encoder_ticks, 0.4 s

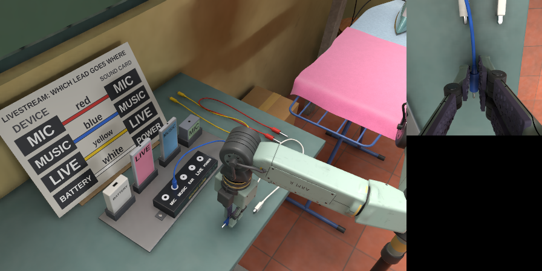R joints -117 103 82 88 76 97 106, 400 518 38, 2 -2 -100, -98 -19 -2, 10. Torso joints 574. Base. Camera 61 892 810, 55 -45 -71, -63 -78 1
712,3218,2986,3051,2913,3154,3259,10,574,0,0,2048

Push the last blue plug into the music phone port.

743,3181,2886,2917,2771,3153,3222,0,574,0,0,2048
